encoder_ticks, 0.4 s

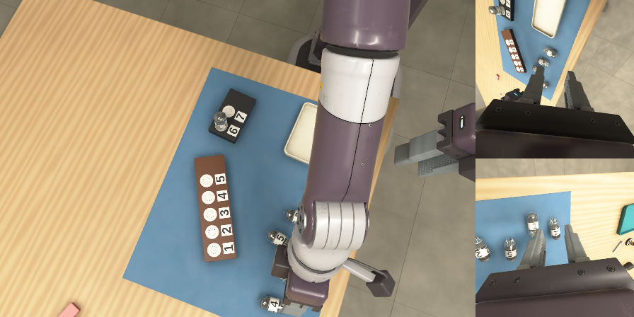R joints -9 73 10 47 -6 29 103, 685 -101 77, 38 1 -93, 93 2 38, 34. L joints -11 27 32 91 58 30 -41, 472 13 175, 12 -45 -88, 3 89 -45, 36. Torso joints 826. Camera 690 -184 756, -27 -7 -96, -24 97 -1
1944,2873,2164,2578,1978,2374,3218,34,1923,2352,2413,3089,2712,2387,1586,36,826

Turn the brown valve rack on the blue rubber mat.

1981,2924,2150,2539,2136,2369,3048,31,1923,2352,2412,3089,2711,2388,1588,36,826
